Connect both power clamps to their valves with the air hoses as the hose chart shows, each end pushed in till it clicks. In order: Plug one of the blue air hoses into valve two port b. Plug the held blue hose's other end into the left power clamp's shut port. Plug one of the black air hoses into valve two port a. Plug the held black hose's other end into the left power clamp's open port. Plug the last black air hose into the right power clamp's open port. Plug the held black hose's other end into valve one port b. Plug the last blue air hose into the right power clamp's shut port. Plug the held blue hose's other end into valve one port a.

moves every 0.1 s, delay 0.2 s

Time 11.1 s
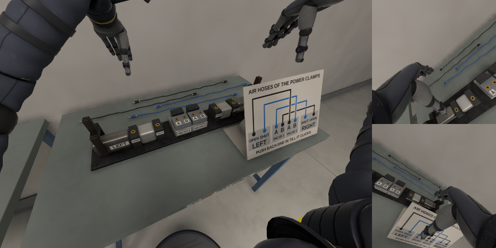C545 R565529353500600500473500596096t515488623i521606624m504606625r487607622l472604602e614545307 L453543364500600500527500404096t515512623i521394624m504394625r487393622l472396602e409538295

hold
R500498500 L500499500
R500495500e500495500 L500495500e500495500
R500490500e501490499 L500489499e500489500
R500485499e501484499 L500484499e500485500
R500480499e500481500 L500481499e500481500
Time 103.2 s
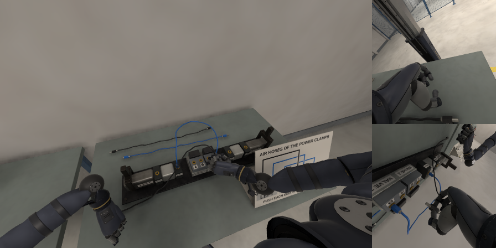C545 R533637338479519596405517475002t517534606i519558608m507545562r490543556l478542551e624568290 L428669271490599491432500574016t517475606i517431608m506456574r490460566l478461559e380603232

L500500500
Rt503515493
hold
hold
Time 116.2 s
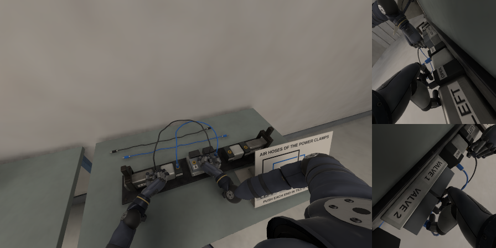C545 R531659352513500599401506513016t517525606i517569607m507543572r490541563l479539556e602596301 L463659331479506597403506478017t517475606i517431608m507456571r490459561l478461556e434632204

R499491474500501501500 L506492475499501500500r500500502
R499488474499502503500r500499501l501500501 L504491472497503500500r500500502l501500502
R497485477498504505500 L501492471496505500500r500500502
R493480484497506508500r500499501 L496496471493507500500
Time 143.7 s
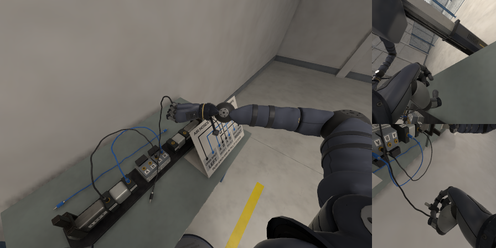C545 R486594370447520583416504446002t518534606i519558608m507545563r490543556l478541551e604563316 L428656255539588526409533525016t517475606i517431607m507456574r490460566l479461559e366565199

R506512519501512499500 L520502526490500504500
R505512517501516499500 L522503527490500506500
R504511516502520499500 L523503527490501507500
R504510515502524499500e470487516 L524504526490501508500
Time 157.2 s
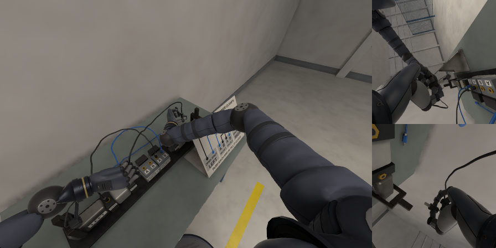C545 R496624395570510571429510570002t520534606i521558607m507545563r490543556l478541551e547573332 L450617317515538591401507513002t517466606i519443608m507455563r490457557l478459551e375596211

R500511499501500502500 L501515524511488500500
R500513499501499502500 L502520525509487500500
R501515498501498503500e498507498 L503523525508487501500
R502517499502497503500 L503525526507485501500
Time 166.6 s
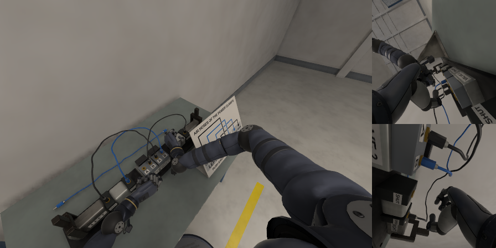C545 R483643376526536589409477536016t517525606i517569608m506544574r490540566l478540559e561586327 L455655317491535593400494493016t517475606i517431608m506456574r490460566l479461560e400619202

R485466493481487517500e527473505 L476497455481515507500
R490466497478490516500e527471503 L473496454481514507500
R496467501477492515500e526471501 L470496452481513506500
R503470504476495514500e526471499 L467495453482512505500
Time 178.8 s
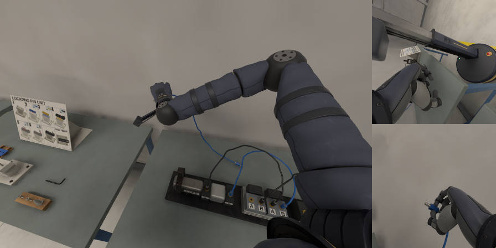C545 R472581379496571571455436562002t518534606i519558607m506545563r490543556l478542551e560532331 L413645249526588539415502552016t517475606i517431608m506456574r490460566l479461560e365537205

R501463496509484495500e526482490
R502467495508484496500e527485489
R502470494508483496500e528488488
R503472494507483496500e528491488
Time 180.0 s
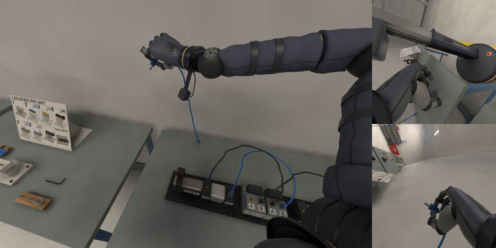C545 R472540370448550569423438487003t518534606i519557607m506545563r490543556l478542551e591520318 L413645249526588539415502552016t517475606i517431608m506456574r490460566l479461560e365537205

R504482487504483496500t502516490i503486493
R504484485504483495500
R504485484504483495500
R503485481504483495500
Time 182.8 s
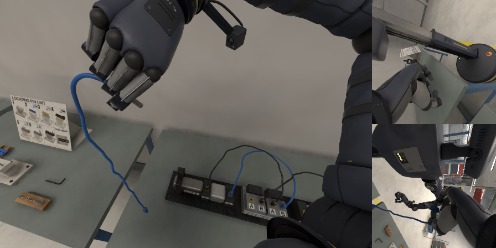C545 R475527290428569493506497400002t518534606i518558608m506545563r490543556l478542551e582509316 L413645249526588539415502552016t517475606i517431608m506456574r490460566l479461560e365537205

R501515483502493499500
R501515483502493499500
R501514484501494499500
R501513486501495499500
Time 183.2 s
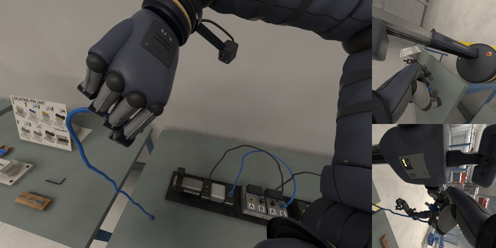C545 R476534282431571488517500401002t518534606i518558608m506545563r490543556l478542551e579510318 L413645249526588539415502552016t517475606i517431608m506456574r490460566l479461560e365537205

R502512488501496499500
R501507493
R501502498500499500500
hold
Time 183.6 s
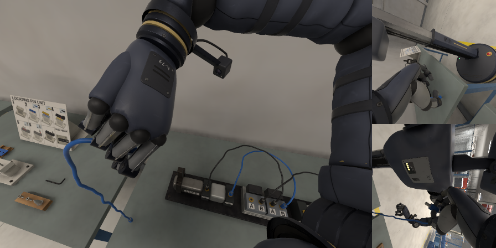C545 R476539277432572485523501403002t518534606i518558608m506545563r490543556l478542551e577510319 L413645249526588539415502552016t517475606i517431608m506456574r490460566l479461560e365537205

hold
hold
hold
hold
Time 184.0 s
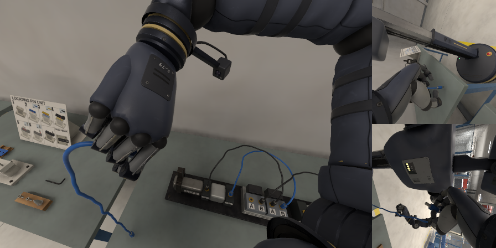C545 R476539277432572485523501403002t518534606i518558608m506545563r490543556l478542551e577511319 L413645249526588539415502552016t517475606i517431608m506456574r490460566l479461560e365537205

hold
B500500499
B498500493
B495500483
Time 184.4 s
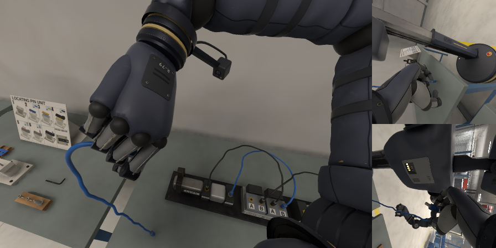C545 R476539277432572485523501403002t518534606i518558608m506545563r490543556l478542551e577511319 L413645249526588539415502552016t517475606i517431608m506456574r490460566l479461560e365537205

B492500472
B490500462
L502499500 B487501452
B484501443
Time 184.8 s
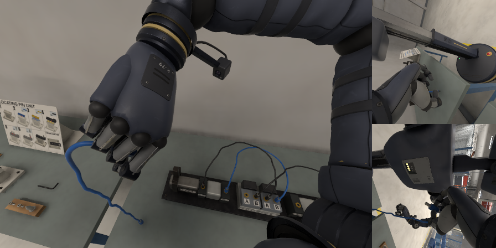C545 R476539277433572485523501403002t518534606i518558608m506545563r490543556l478542551e577511319 L413645249526588539415503552016t517475606i517431608m506456574r490460566l479461560e365537205

B482501437
B481501432
B479501426
R501500499 L500500500 B478502423
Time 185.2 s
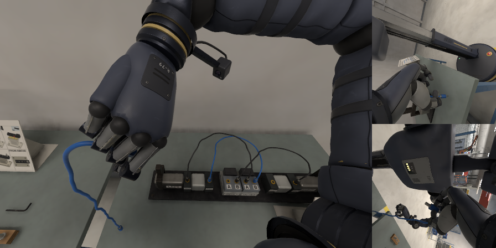C545 R476539277432572485523501403002t518534606i518558608m506545563r490543556l478542551e574511322 L413645249526588539415502552016t517475606i517431608m506456574r490460566l479461560e365537202

B478502420
B478502421
B478502422
B479502424
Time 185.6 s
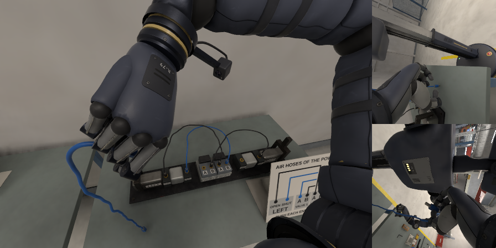C545 R476539277432572485523501403002t518534606i518558608m506545563r490543556l478542551e574511322 L413645249526588539415502552016t517475606i517431608m506456574r490460566l479461560e364538201

B480502428
Rt502515491i503485491 B481501435
B483501441
B485501447
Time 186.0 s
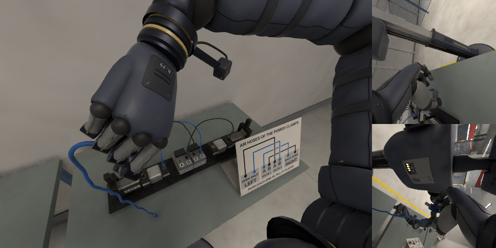C545 R476539277432572485523501403002t518534606i518558608m506545563r490543556l478542551e577511319 L413645249526588539415502552016t517475606i517431608m506456574r490460566l479461560e364538205

B487501455
B490501466
L499500499 B493501476
R498500500 B496500486
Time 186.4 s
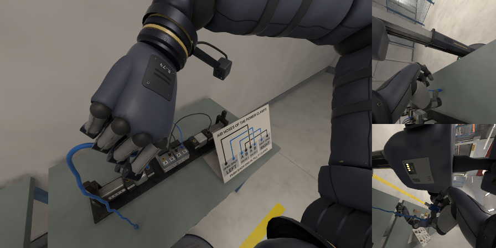C545 R476539277432572485523501403002t518534606i519558608m506545563r490543556l478542551e577511319 L413645250526588539415502552016t517475606i517431608m506456574r490460566l479461560e364538205

hold
hold
hold
hold
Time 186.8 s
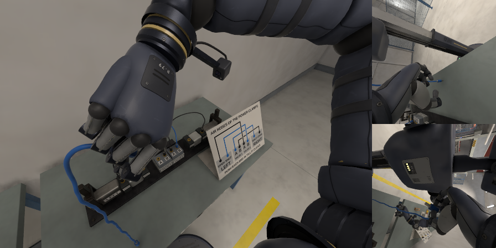C545 R476539277432572485523501403002t518534606i519558608m506545563r490543556l478542551e577511319 L413645249526588539415502552016t517475606i517431608m506456574r490460566l479461560e365537205

hold
hold
hold
hold
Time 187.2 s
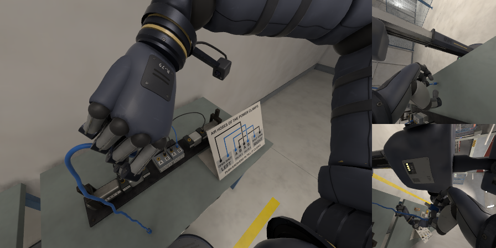C545 R476539277432572485523501403002t518534606i519558608m506545563r490543556l478542551e577511319 L413645249526588539415502552016t517475606i517431608m506456574r490460566l479461560e365537205

hold
hold
hold
hold
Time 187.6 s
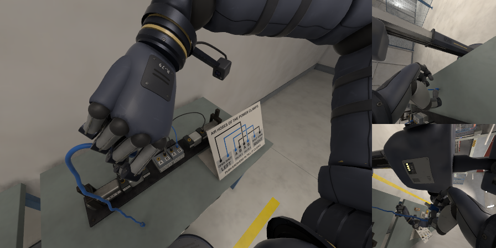C545 R476539277432572485523501403002t518534606i519558608m506545563r490543556l478542551e577511319 L413645249526588539415502552016t517475606i517431608m506456574r490460566l479461560e365537205

Rt503516491
hold
hold
hold
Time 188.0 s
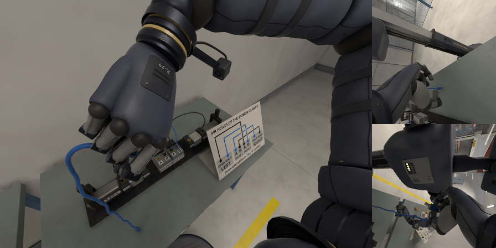C545 R476539277432572485523501403002t518534606i519558608m506545563r490543556l478542551e577511319 L413645249526588539415502552016t517475606i517431608m506456574r490460566l479461560e365537205

hold
hold
hold
R501503502499499500500 L499500500
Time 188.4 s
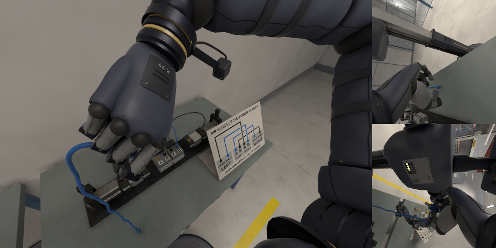C545 R476539277432572485523501403002t519534606i519558608m506545563r490543556l478542551e577511319 L413645249526588539415502552016t517475606i517431608m506456574r490460566l479461560e365537205

R503507504499497500500 L499501500
R505511506498496501500 L499501501
R505513507497496501500 L498501501
R506514508497495501500 L498501500500499501500
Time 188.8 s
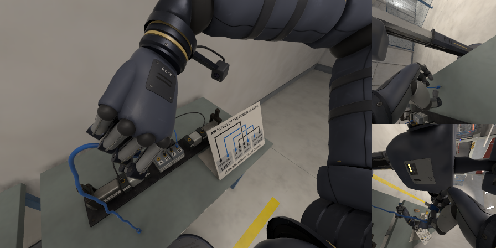C545 R477542279433571481527499404002t519534606i519558608m506545563r490543556l478542551e578514321 L413645249526588539415502552016t517475606i517431608m506456574r490460566l479461560e365538205

R507515509498495502500
R507516509498496502500 L499500500
R507517510497496502500 L499500500
R507518511497496502500 L499501501
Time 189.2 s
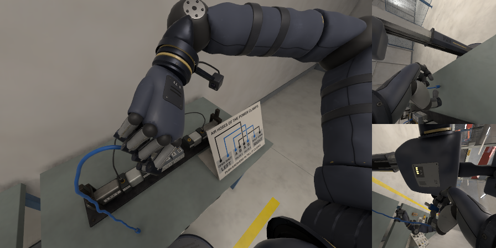C545 R480549282433568472534496406002t519534606i519558608m506545563r490543556l478542551e579521324 L412646249525588539414502551016t517475606i517431608m506456574r490460566l479461560e365537205

R508519513497497502500 L499501501
R509520514498499503500 L498501500
R509521515498500503500
R510522516498501503500
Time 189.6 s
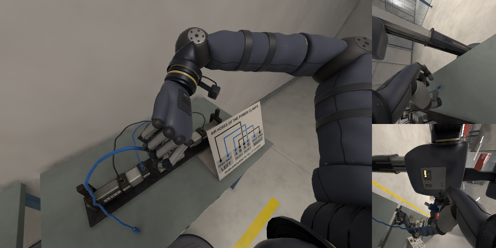C545 R483556287431565468537493407002t519534606i519558608m506545563r490543556l478542551e583529325 L411646249525588539414502551016t517475606i517431608m506456574r490460566l479461560e365538204

R510522518498502504500 L500500500500499501500
R510523519499503504500e515515496
R510524519500505504500 L499500500
R510524520500506505500
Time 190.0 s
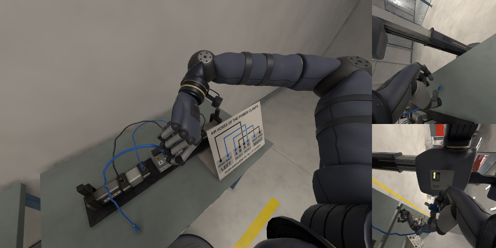C545 R488567296426559469534493406002t519534606i519558608m506545563r490543556l478542551e589538325 L411646250524589539414501550016t517475606i517431608m506456574r490460566l479461560e365538204

R510524520500508505500
R510524520501510505500 L500501500
R510524520502510504500 L500501501
R509524521502512504500 L501503502499499499500
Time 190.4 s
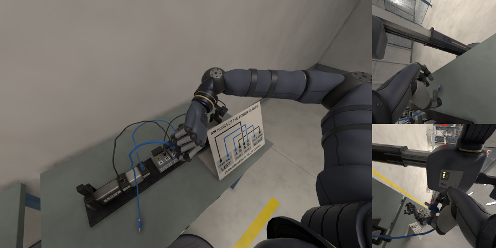C545 R492578305418553479522496403002t519534606i519558607m506545563r490543556l478542551e598545321 L410646250524589539414501550016t517475606i517431608m506456574r490460566l479461560e365538205

R509524522502514505500 L502507504497498498500
R508524522503515505500 L504509507497498498500
R507524522504516504500 L505510508496498498500
R506524523504518504500 L507511509496497498500
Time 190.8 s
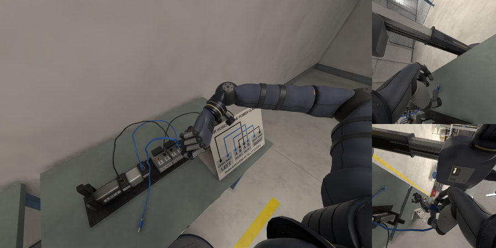C545 R495588316412548499502500400002t519534606i519558607m506545563r490543556l478542551e606551314 L412649252525590537412505548016t517475606i517431608m506456574r490460566l479461560e364543204

R506523523504520504500 L509511510495496498500
R505522523504521504500 L510511512494496499500
R503522523504521504500e512505487 L511510513494496499500
R502523524504523503500 L513510514494496500500
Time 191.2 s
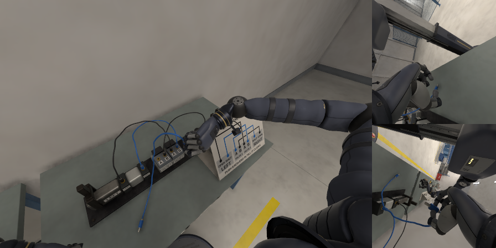C545 R497597326413543524475505403002t519534606i519558607m506545563r490543556l478542551e613556308 L415654256526591531410511543016t517475606i517431608m506456574r490460566l479461560e364556202

R501522524504524503500 L515511514493496500500
R500522523504525503500 L516511515493496501500
R500522523504526502500 L517510515492496502500
R499521522504526502500 L519510516492496503500
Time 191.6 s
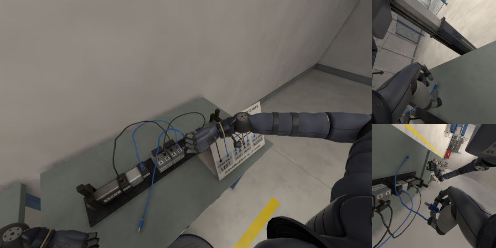C545 R498607338425537556443508418002t519534606i519558607m506545563r490543556l478542551e616560304 L421659262524594524408515536016t517475606i517431608m506456574r490460566l479461560e366572202

R497521521503526502500 L520510517492495503500
R496521520503526503500 L520509517491495504500
R496521519503526503500 L521508517491496504500
R497521517502525503500 L521508516491496505500
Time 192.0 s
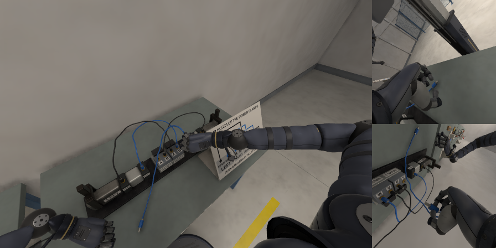C545 R498618350456531584413509451002t519534606i519558607m506545563r490543556l478542551e614568305 L431664269517598511405514527016t517475606i517431608m506456574r490460566l479461560e371587208

R497519517502524503500 L521507516492496505500
R498519517503523503500 L521507516492496505500
R498519517503522503500 L520506515492496506500
R500518517503520503500 L519505513493497506500
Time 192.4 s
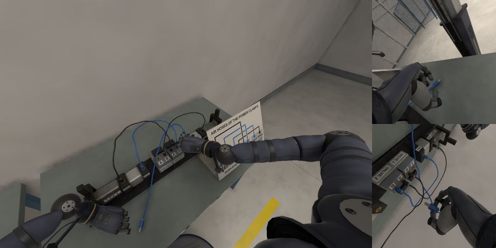C545 R499627358487527595401507485002t519534606i519558607m506545563r490543556l478542551e605582308 L440667276510600499403510520016t517475606i517431608m506456574r490460566l479461560e376598217

R502516517503518502500e477523505 L518505512494497506500
R505514516503516502500e481518504 L516504510495497505500
R507513515504513501500 L514503509495497504500
R508509514504510501500 L511502507496498504500
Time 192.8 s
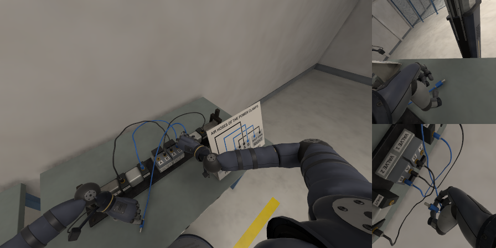C545 R501632364509523597400504508002t519534606i519558607m506545563r490543556l478542551e596591310 L446669280502600491401504516016t517475606i517431608m506456574r490460566l479461560e382606226

R508505512504508501500 L508502505497499503500
R505502507 L504501503499499502500
hold
hold
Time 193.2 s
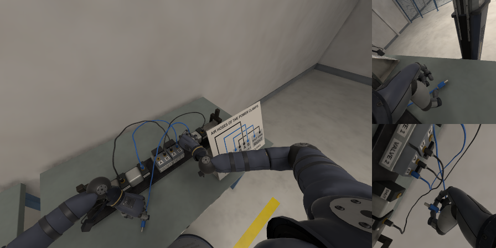C545 R505635369520518596402502520002t518534606i519558607m506545563r490543556l478542551e593595309 L449670282498599486401500513016t517475606i517431608m506456574r490460566l479461560e385608231

Rt504516490i502486492
R500500500
hold
hold
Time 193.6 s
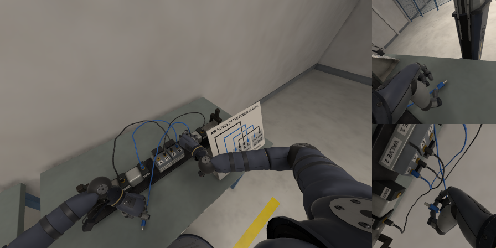C545 R505635369520518596402502520002t520534606i519558607m506545563r490543556l478542551e593595309 L449670282498599486401500513016t517475606i517431608m506456574r490460566l479461560e385608231

R500500500500501501500
hold
R500500499500500500500
L503508500500497500500
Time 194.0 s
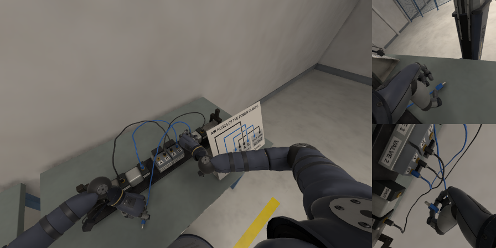C545 R505635369521518596402502521002t521534606i519557607m506545563r490543556l478542551e593596309 L449670282498599486401500513016t517475606i517431608m506456574r490460566l479461560e385608231

L506517501500493500500
L508524501500491499500
L508527502500490499500
L506525501500493500500
